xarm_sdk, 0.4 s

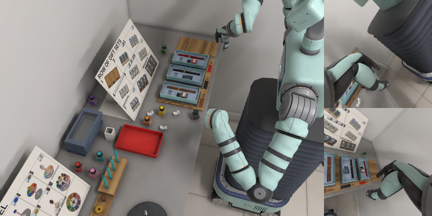R 361 -71 313, -4 -4 -100, 65 -76 1, 28, tips 13 11 104, 13 67 105, 5 36 62. L 291 198 93, 5 -1 -100, 19 98 0, 23, tips 13 -15 104, 13 -64 106, 6 -37 62. Base. Camera 329 938 1142, 17 -58 -79, -96 -28 0
right.set_servo_cartesian([361.2, -71.1, 313.2, 179.4, 3.3, 40.2])
right.set_gripper_position(294)
right.move_thumb(12.9, 11.4, 104.5)
right.move_index(12.9, 67.3, 105.2)
right.move_middle(5.3, 36.5, 62.3)
left.set_servo_cartesian([290.5, 197.9, 92.5, 180.0, 2.8, 169.1])
left.set_gripper_position(242)
left.move_thumb(13.0, -14.8, 104.5)
left.move_index(12.6, -63.6, 105.5)
left.move_middle(5.6, -37.0, 61.8)
base.move(0.0, 0.0, 0.0)

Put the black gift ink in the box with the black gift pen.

right.set_servo_cartesian([364.9, -51.9, 284.4, 179.7, 9.2, 60.0])
right.set_gripper_position(326)
right.move_thumb(12.9, 9.4, 104.5)
right.move_index(12.9, 69.4, 105.2)
right.move_middle(5.3, 36.5, 62.4)
left.set_servo_cartesian([291.0, 198.1, 92.3, 180.0, 2.8, 169.1])
left.set_gripper_position(240)
left.move_thumb(12.6, -14.3, 104.5)
left.move_index(12.5, -63.6, 105.5)
left.move_middle(5.6, -37.0, 61.3)
base.move(-0.1, 0.0, 0.0)
